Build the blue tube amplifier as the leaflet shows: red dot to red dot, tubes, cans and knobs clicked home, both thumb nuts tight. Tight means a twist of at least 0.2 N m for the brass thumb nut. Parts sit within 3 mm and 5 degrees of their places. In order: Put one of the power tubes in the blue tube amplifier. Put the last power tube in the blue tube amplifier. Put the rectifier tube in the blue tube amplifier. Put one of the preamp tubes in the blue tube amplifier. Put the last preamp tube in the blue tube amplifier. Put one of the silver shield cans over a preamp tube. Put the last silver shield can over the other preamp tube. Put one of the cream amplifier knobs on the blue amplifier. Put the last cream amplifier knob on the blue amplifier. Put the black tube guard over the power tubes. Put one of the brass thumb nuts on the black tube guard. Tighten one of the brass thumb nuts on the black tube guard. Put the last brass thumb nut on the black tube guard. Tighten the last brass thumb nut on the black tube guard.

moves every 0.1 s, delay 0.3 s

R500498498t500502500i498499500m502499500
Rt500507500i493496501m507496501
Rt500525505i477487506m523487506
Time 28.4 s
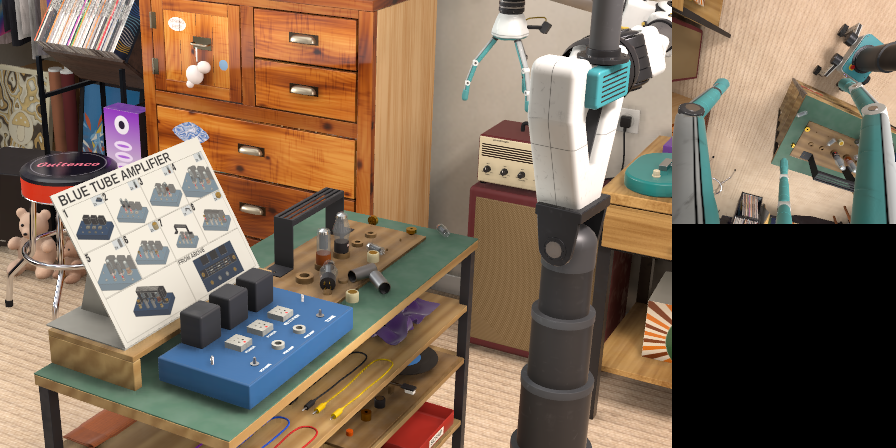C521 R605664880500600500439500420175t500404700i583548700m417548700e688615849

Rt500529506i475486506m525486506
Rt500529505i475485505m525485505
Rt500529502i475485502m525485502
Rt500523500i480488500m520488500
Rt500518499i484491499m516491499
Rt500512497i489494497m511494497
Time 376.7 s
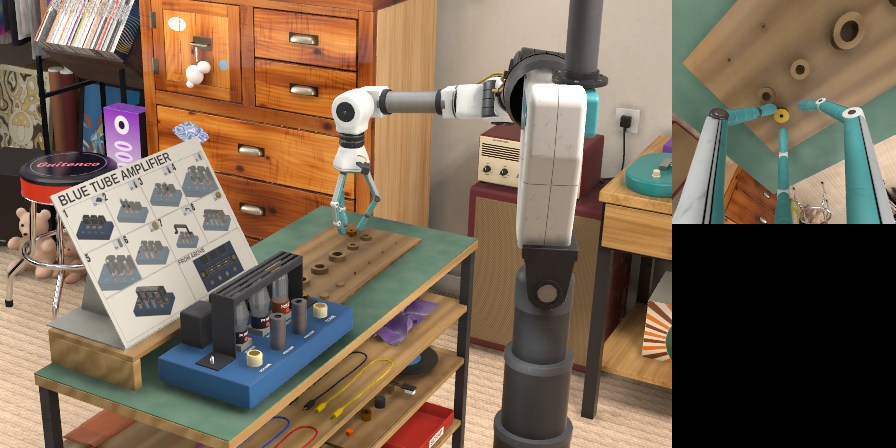C521 R513735854500600500401500512041t500480699i526516700m473514700e595648820

hold
R501497499500492500500t500494500i496498500m504498500
R502497500500483500500
R502496502501472500500
R502496502501466500500i499499500
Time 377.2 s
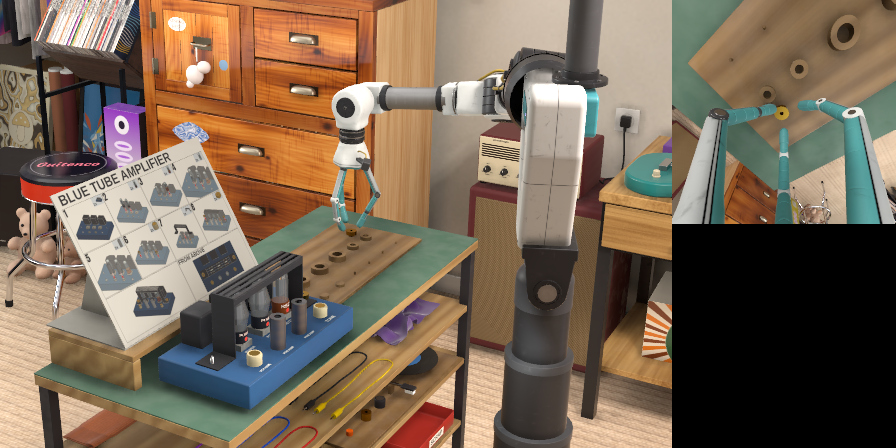C521 R513734854500600500401500512041t500480699i526516700m474515700e595648820

R502496502501467500500
R502496501500472500500
R502497501500482500500
hold
R501498499
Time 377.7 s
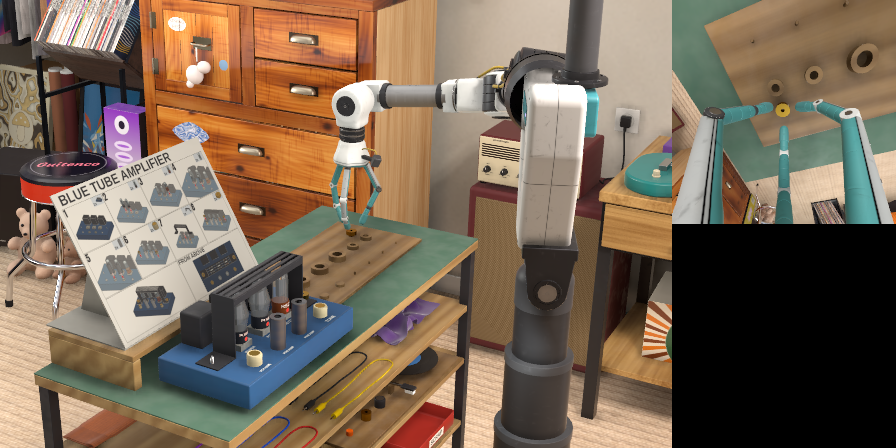C521 R513733855500600500403500475039t500474699i523513700m477513700e595646821

hold
hold
R501506498
R501513498
R501517498
R501516499
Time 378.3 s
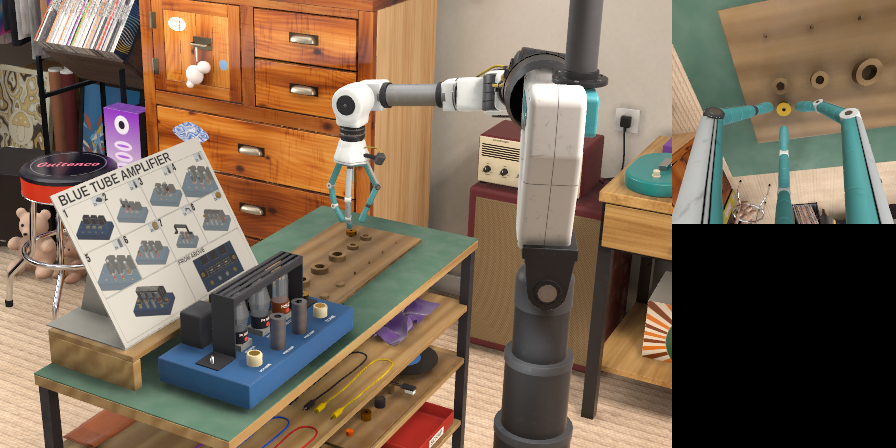C521 R513733856500600500407500463039t500474699i523513700m477513700e595645821

R501511499
hold
hold
hold
hold
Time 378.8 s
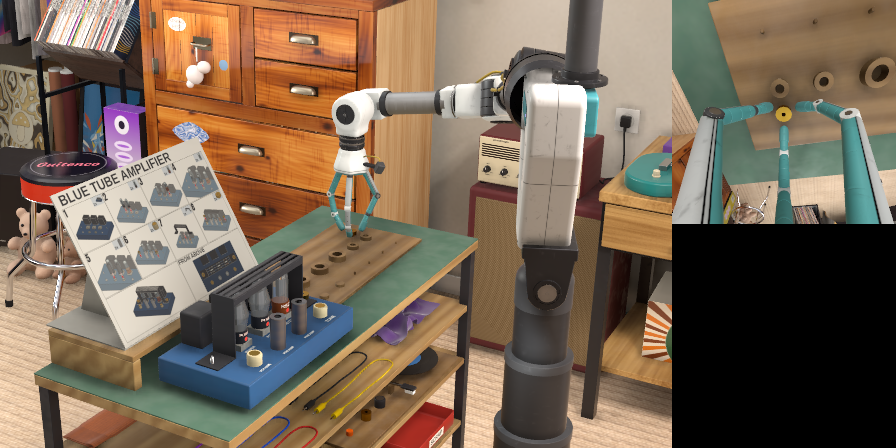C521 R513739855500600500407500463039t500474699i523513700m477513700e594649820

Rt500505500i495497500m505497500
hold
Rt500505500i495497500m505497500
Rt500505500i495497500m505497500
Rt500505500i495497500m505497500
Rt500505500i495497500m505497500
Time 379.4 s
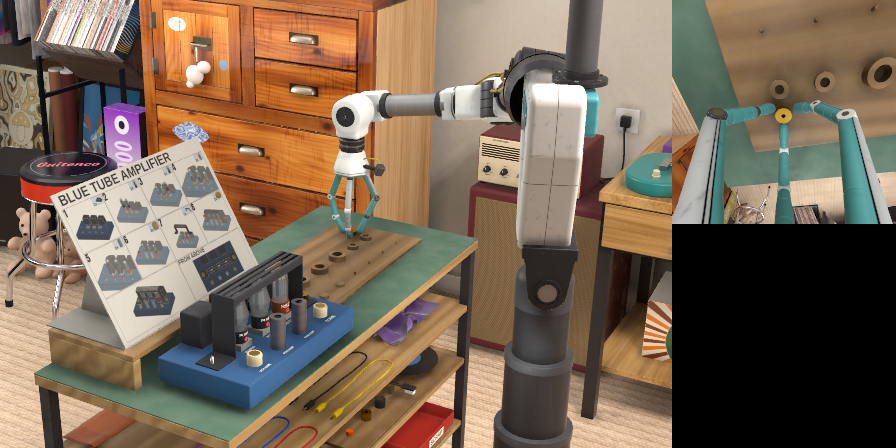C521 R513739855500600500407500463030t500479699i519511700m482511700e594649820

Rt500501499i499499499m502499499
Rt500506498i492495497m508495497
Rt500511496i486492494m515492494
Rt500515495i482489492m518489492
Ri483490493
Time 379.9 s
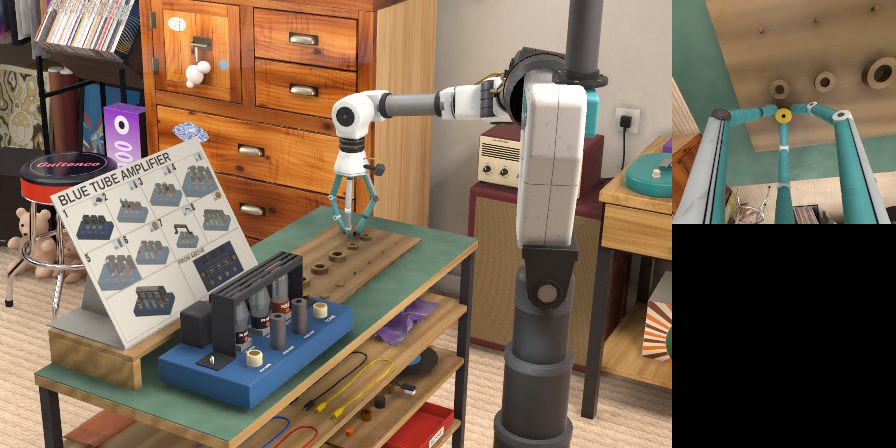C521 R513739855500600500407500463022t500482699i515509700m486508700e594649820

hold
Rt500513496m516489493
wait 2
R501485499500499500500e499500500
R501472496500498500500
R496460482500494500500
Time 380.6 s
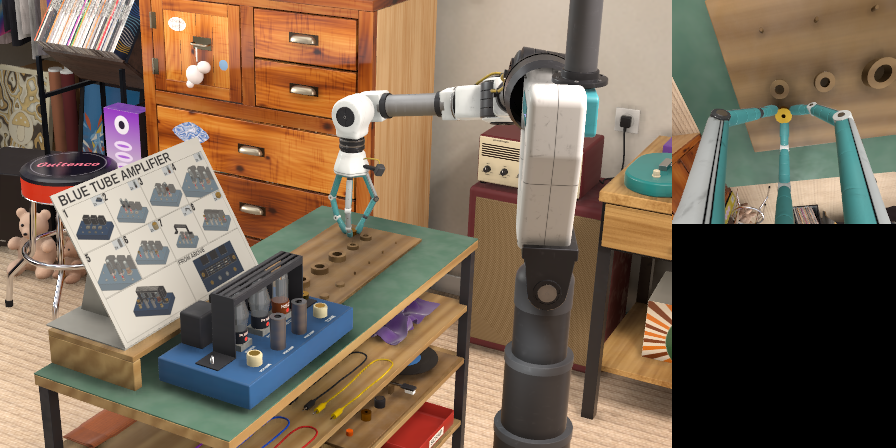C521 R513739855500600500407500463019t500483699i514508699m487508699e594649820

R490456464500491500500
R483460445500489500500
R478467431500488500500
R475472423499488500500i484489494m515488493
R475475420499487500500
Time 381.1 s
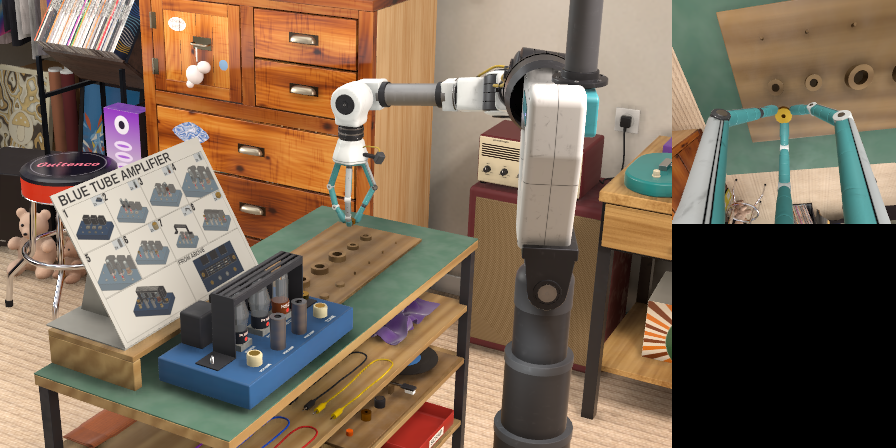C521 R512730851500600500409500459019t500483699i514508699m487508699e596645821

R474475420499487500500
R474476419499487500500e471525489
R474476419500488500500e466527487
R474476419500488500500e460528484
R474475419500488500500e455521484
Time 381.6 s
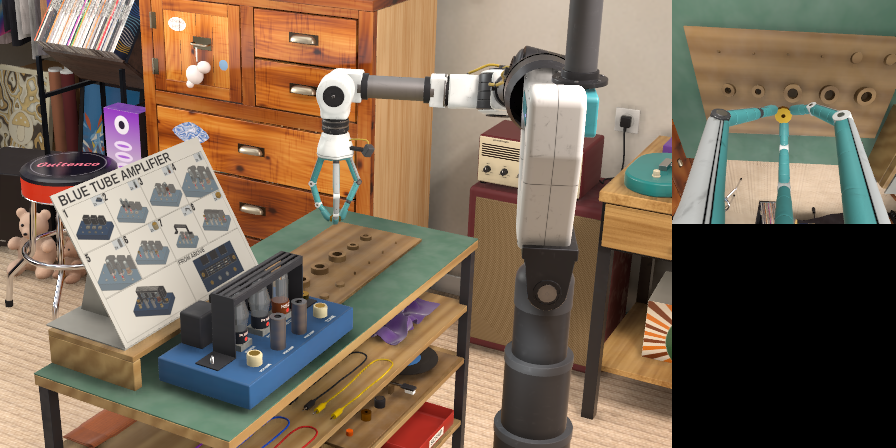C521 R502719823500600500417500444019t500483699i514508699m487508699e591646821

R474475419499487500500e452511485
R474475420499487500500e449501486
R474476420500487500500e446493486
R474476420500488500500e443488484
R474476419500488500500e441484481
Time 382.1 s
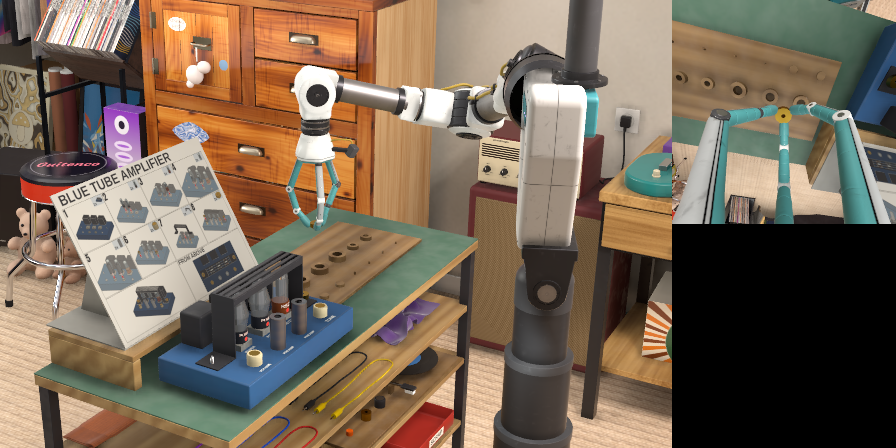C521 R490709788500600500429500429019t500483699i514508699m487508699e571655813

R474476419499487500500e441481478
R475476419499487500500e440478474
R475476420499487500500e440474470
R475476420500488500500e441471466
R474475420500488501500e442469461
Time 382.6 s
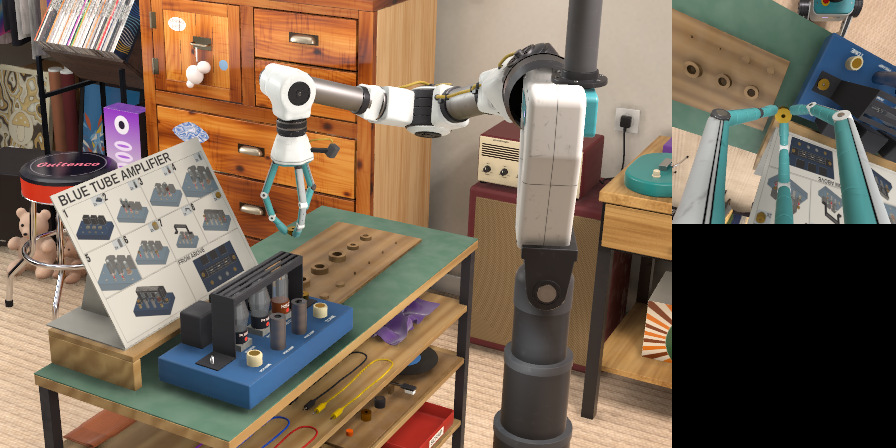C521 R479700756500600500442500418019t500483699i514508699m487508699e546650805

R474475419500488501500e445468457
R474476420500488501500e447472449
R475476420500487500500e451470446
R475477422499487500500e457472445
R477481427499488501500i485489494m515487494
